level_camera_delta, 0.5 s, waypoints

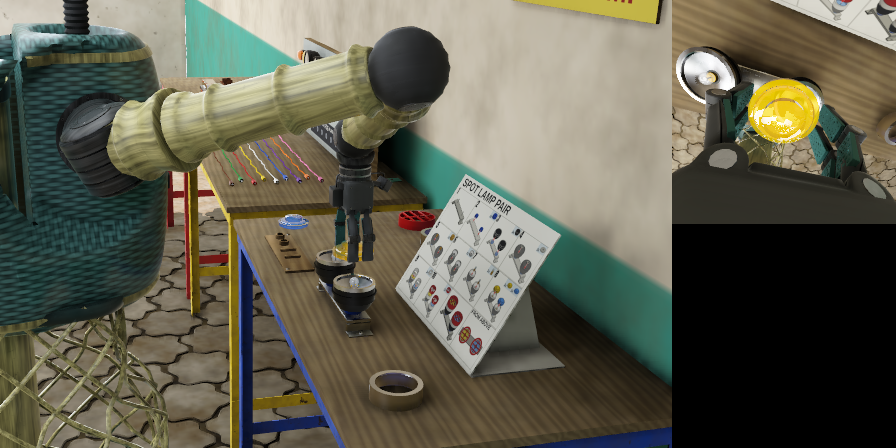R 53 595 1674, 2 100 0, 27 0 -96, 82. Base. Camera 751, 1 31 95, 100 -3 0

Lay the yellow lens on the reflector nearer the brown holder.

R471510610501500501496 B500500500
